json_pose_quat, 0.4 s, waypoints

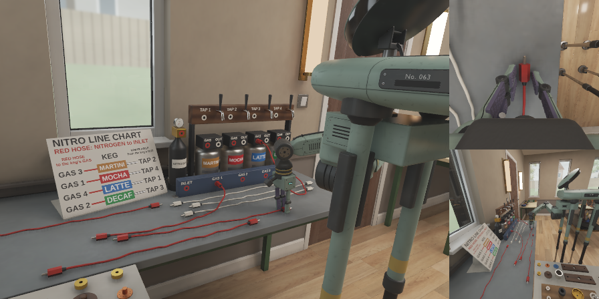R 544 -104 761, -1 -14 -99, -100 9 0, 29. Base. Camera -259 665 1271, 83 -49 -25, -50 -87 5
{"arm": {"position": [0.544, -0.104, 0.761], "rotation": [0.050, 0.672, -0.737, 0.046], "gripper": 0.029}, "base": [0.000, 0.000, 0.000]}

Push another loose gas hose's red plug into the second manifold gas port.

{"arm": {"position": [0.544, -0.104, 0.760], "rotation": [0.051, 0.672, -0.737, 0.046], "gripper": 0.000}}
